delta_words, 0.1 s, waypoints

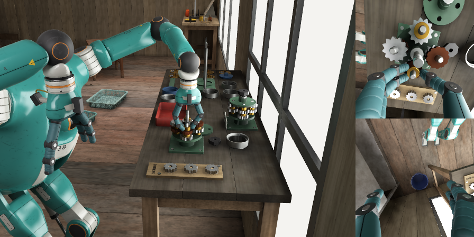R -242 386 685, 1 100 0, 33 -1 94, 126, tips 0 -75 146, 12 74 147, -12 74 147. L 40 529 1131, 0 100 0, 100 0 8, 21, tips 0 18 145, 12 -20 146, -12 -20 146. Base. Camera 633, 0 41 91, 100 -1 0

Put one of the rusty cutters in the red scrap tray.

R right 0 tipaway 0 L right 1 down 1 tipaway 0 close 18t500490497i500507498m500508498 B500500500
